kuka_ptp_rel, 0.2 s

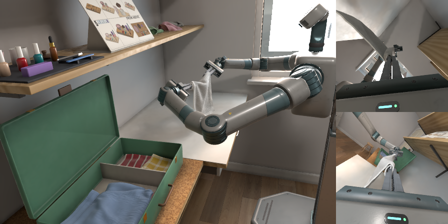R joints 69 49 -67 89 -26 53 -112, 657 -105 307, 2 99 -10, 83 4 56, 4. L joints 62 45 -53 84 145 -64 -106, 663 131 306, -2 -99 -11, 82 -8 56, 4. Torso joints 685. Base. Camera 38 1424 738, 48 -79 -38, -87 -49 -7

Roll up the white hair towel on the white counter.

R: PTP_REL {A1 0.78, A2 0.16, A3 -0.96, A4 -0.10, A5 0.62, A6 -0.15, A7 3.54}
R: GRIP(2.1)
L: PTP_REL {A1 0.40, A2 0.11, A3 -0.54, A4 -0.04, A5 0.29, A6 0.21, A7 3.70}
L: GRIP(1.4)
